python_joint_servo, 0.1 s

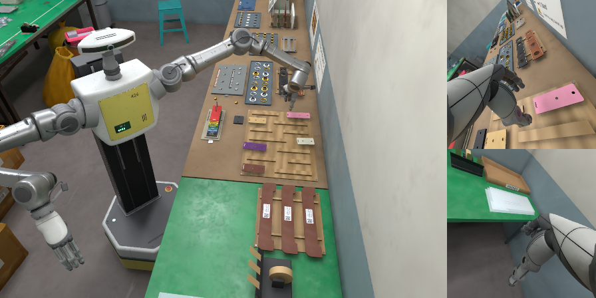R joints 7 97 -10 135 62 -59 56, 518 -427 191, 0 0 -100, 100 0 0, 104, tips 9 -10 133, 25 112 135, 7 113 135, -11 113 131. L joints 60 102 -95 63 -91 85 -58, 320 819 93, -1 -2 -100, 84 -54 0, 65, tips 12 -10 134, 26 -91 135, 7 -92 135, -11 -43 71. Torso joints 657. Base. Camera 1272 -376 1139, -58 45 -68, 62 78 -2
right.servo_j([0.118, 1.685, -0.170, 2.349, 1.091, -1.029, 0.972])
right.gripper.move(0.104)
right.move_thumb(0.009, -0.010, 0.133)
right.move_index(0.025, 0.112, 0.135)
right.move_middle(0.007, 0.113, 0.135)
right.move_ring(-0.011, 0.113, 0.131)
left.servo_j([1.042, 1.787, -1.658, 1.106, -1.590, 1.483, -1.017])
left.gripper.move(0.065)
left.move_thumb(0.012, -0.010, 0.134)
left.move_index(0.026, -0.091, 0.135)
left.move_middle(0.007, -0.092, 0.135)
left.move_ring(-0.011, -0.043, 0.071)
torso.move(0.657)
base.move(0.000, 0.000, 0.000)

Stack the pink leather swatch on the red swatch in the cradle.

right.servo_j([0.117, 1.687, -0.168, 2.349, 1.092, -1.029, 0.972])
left.servo_j([1.037, 1.680, -1.732, 0.935, -1.582, 1.321, -1.195])
left.move_ring(-0.011, -0.043, 0.072)
